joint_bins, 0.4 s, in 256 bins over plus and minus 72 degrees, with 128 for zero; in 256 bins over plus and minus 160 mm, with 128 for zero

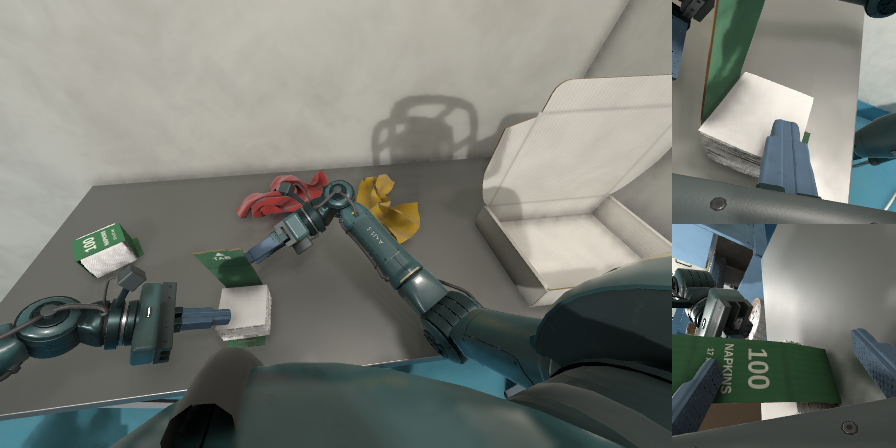R joints 29 7 -20 79 -94 87 -21, 459 22 885, -18 93 -32, 63 -14 -76, 110. L joints 66 61 -99 112 -42 31 -87, 367 88 867, 0 -88 -48, -100 0 0, 0. Torso joints 386. Base. Camera 105 -27 1315, 66 -23 -72, -33 -94 0

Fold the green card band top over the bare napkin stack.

124 130 121 148 121 131 139 255 128 128 128 128 128 128 128 0 128 128 128 128
